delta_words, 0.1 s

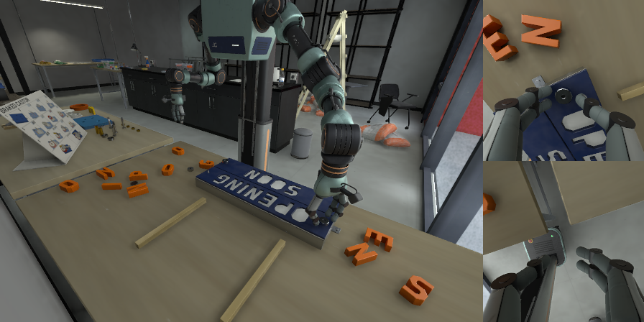R -341 373 1195, 0 100 0, -61 0 79, 38, tips 0 -28 145, 12 27 146, -12 27 146. L 239 411 460, 6 100 2, -91 6 -40, 36, tips 0 27 145, 12 -25 146, -12 -26 147. Base. Camera 479, 1 46 89, 100 -3 0

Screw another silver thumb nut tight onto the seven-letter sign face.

R right 0 tipaway 0t500500500i500500500m500500500 L down 1 tipaway 0 close 2t500498500i500502500m500502500 B500500500
